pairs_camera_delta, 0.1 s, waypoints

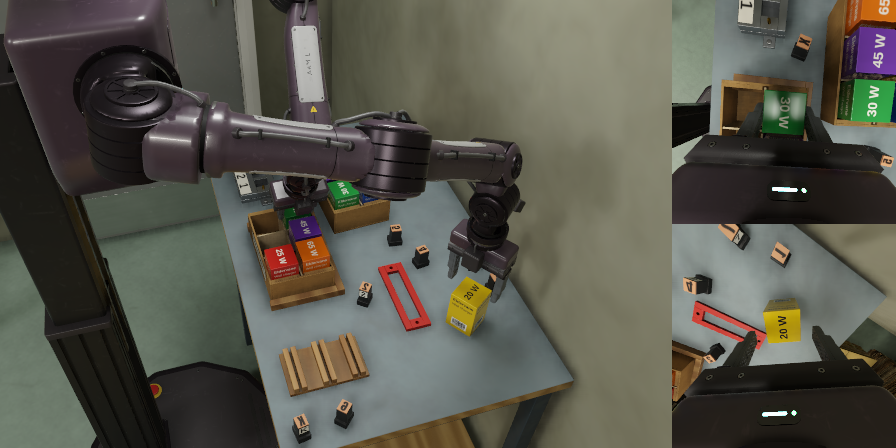R 256 109 1208, -1 71 71, 78 45 -44, 80. L -87 -30 1391, -13 37 92, 95 -22 22, 55. Base. Camera 1867, 1 -71 -71

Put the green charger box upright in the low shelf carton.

R: position x=+0 y=+0 z=+0 rotation rx=-0.1 ry=+0.0 rz=+0.0 | L: position x=+1 y=+0 z=-1 rotation rx=+0.0 ry=+0.0 rz=-0.1 grip=+12 | base forward=+0 left=+1 turn_left=+0.0
